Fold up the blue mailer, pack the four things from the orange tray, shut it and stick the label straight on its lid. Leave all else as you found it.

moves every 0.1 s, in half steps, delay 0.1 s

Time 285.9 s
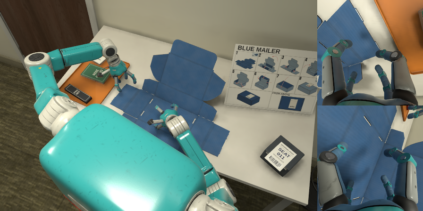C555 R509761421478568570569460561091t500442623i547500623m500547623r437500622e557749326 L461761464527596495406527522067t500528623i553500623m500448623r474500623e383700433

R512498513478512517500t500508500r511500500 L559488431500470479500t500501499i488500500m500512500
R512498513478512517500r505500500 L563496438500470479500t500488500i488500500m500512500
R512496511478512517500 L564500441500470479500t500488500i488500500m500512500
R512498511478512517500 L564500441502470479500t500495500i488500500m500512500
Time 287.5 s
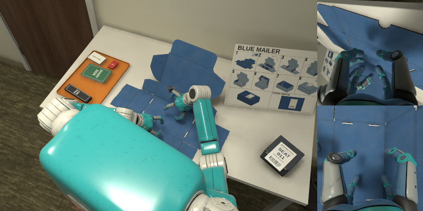C555 R520762431455585527587535534080t500454623i547500623m500547623r453500623e552732347 L500765399560576527431565468040t500527623i527500623m500474623r474500623e406748409

L499500488
hold
R500498500500500500500
hold
hold
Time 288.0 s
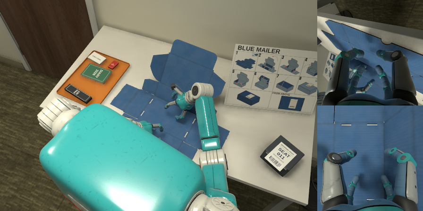C555 R520762432454585525587538532080t500454623i547500623m500547623r453500623e552732347 L500765396559576527431565468040t500527623i527500623m500474623r474500623e406749408

Re508500500
Re518496499
Re527490500
R502496499
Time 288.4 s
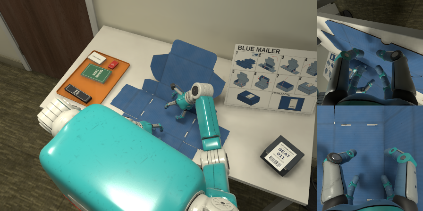C555 R520762432454585525587538532080t500454623i547500623m500547623r453500623e555731348 L500765396559576527431565468040t500527623i527500623m500474623r474500623e406749408

hold
hold
B500500502
L499498498 B497500512
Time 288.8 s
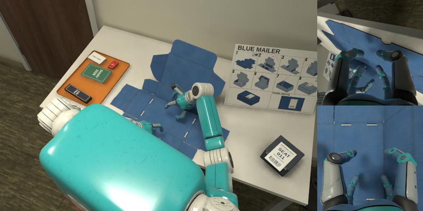C555 R520762432454585525587538532080t500454623i547500623m500547623r453500623e556730348 L500766396559576527431565468040t500527623i527500623m500474623r474500623e406749408

B492500529
R495496497 B489500540
L495496497 B490502539
B493503528
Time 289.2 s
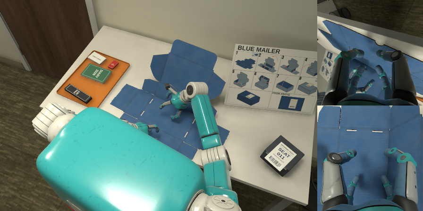C555 R509762431452585521584538540080t500454623i547500623m500547623r453500623e552730351 L492765394557576532434566463040t500527623i527500623m500474623r474500623e397749398

hold
R502498498 L502498498
hold
hold
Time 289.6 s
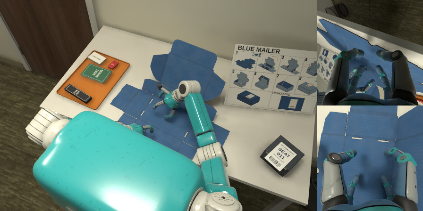C555 R506762431451585520583538542080t500454623i547500623m500547623r453500623e551730352 L490766394556576534435565461040t500527623i527500623m500474623r474500623e395749395

hold
hold
B500500500 E494501
E480504
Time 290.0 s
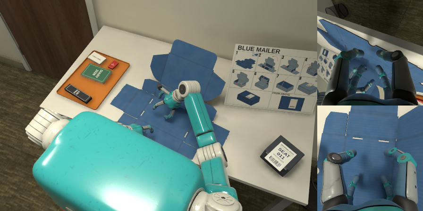C555 R506762432451585520583538542080t500454623i547500623m500547623r453500623e551730352 L490766394556576534435565461040t500527623i527500623m500474623r474500623e395749395

E467506
E468506
hold
hold
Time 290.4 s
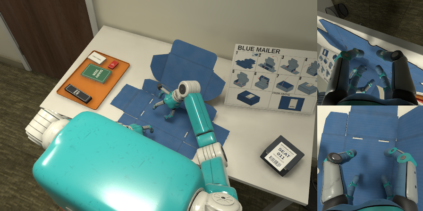C555 R506762432451585520583538542080t500454623i547500623m500547623r453500623e551730352 L490766394556576534435565461040t500527623i527500623m500474623r474500623e395749395

hold
hold
hold
hold
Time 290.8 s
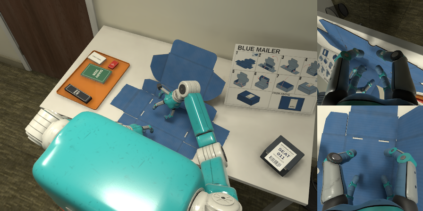C555 R506762432451585520583538542080t500454623i547500623m500547623r453500623e551730352 L490766394556576534435565461040t500527623i527500623m500474623r474500623e395749395

R501498502 L498500501
R505508515 L496510501
R507518529 L495518504
R508520533502502499500 L495514504
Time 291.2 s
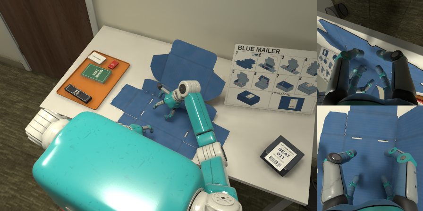C555 R507764434451585520583538542080t500454623i547500623m500547623r453500623e550728354 L489767394556576534435565461040t500527623i527500623m500474623r474500623e393749395

R509520527
R504520513 L499498498
R501516504 L499498498
R499510498
